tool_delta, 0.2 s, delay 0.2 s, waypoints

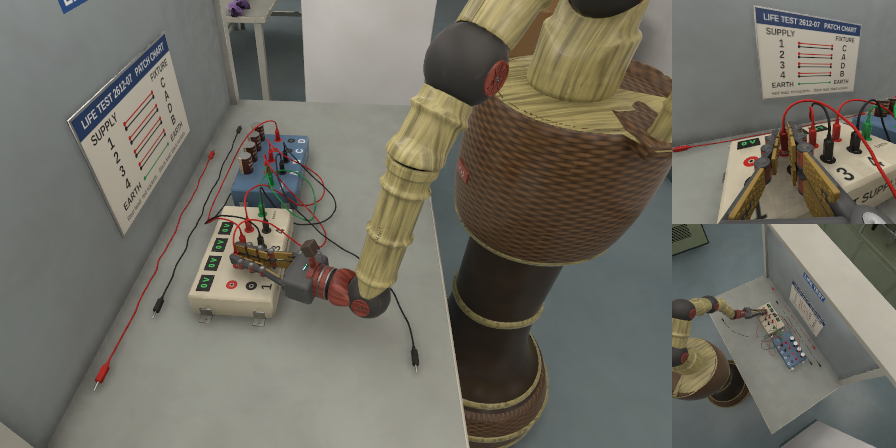R -191 637 590, -91 7 41, 41 0 91, 11. Base. Camera 730, 0 68 73, 100 0 0

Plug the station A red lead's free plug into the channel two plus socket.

R484502500500495500489 B500499500
